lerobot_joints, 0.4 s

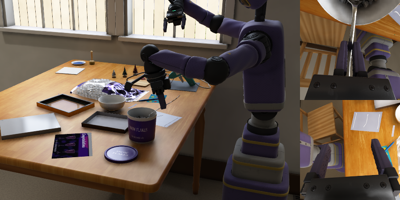R joints 97 39 -57 74 -51 92 -37, 407 -68 326, -15 81 -57, 97 3 -22, 68. L joints 75 70 -61 89 -90 110 31, 330 334 130, -25 -6 -96, 23 -97 0, 8. Torso joints 277. Camera -1 1486 580, 29 -89 -34, -95 -32 1
{"right_j1.pos": 97.0, "right_j2.pos": 38.7, "right_j3.pos": -57.1, "right_j4.pos": 74.3, "right_j5.pos": -50.6, "right_j6.pos": 91.5, "right_j7.pos": -37.2, "right_grip.pos": 100, "left_j1.pos": 75.4, "left_j2.pos": 70.2, "left_j3.pos": -61.4, "left_j4.pos": 88.7, "left_j5.pos": -89.7, "left_j6.pos": 110.2, "left_j7.pos": 31.4, "left_grip.pos": 12, "t1.pos": 277.0}

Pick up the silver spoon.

{"right_j1.pos": 97.0, "right_j2.pos": 38.7, "right_j3.pos": -57.1, "right_j4.pos": 74.3, "right_j5.pos": -50.6, "right_j6.pos": 91.5, "right_j7.pos": -37.2, "right_grip.pos": 100, "left_j1.pos": 74.5, "left_j2.pos": 68.3, "left_j3.pos": -62.1, "left_j4.pos": 85.4, "left_j5.pos": -91.8, "left_j6.pos": 108.1, "left_j7.pos": 29.3, "left_grip.pos": 0, "t1.pos": 277.0}
